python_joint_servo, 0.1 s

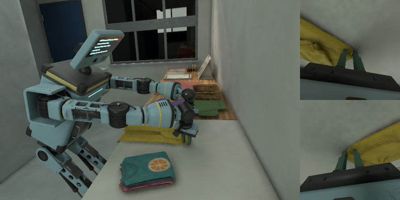R joints 112 2 -80 28 -86 79 -47, 691 -61 17, 0 31 -95, -95 31 10, 21. L joints 114 2 -91 23 -74 77 -53, 699 87 17, 0 -31 -95, 95 30 -10, 20. Torso joints 356. Base. Camera 724 -956 556, -22 92 -31, 97 21 -7
right.servo_j([1.948, 0.031, -1.405, 0.490, -1.500, 1.371, -0.824])
right.gripper.move(0.021)
left.servo_j([1.993, 0.033, -1.590, 0.396, -1.289, 1.351, -0.932])
left.gripper.move(0.020)
torso.move(0.356)
base.move(0.000, 0.000, 0.000)

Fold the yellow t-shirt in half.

right.servo_j([1.941, 0.043, -1.407, 0.519, -1.503, 1.364, -0.809])
right.gripper.move(0.016)
left.servo_j([1.988, 0.051, -1.594, 0.436, -1.292, 1.340, -0.914])
left.gripper.move(0.015)
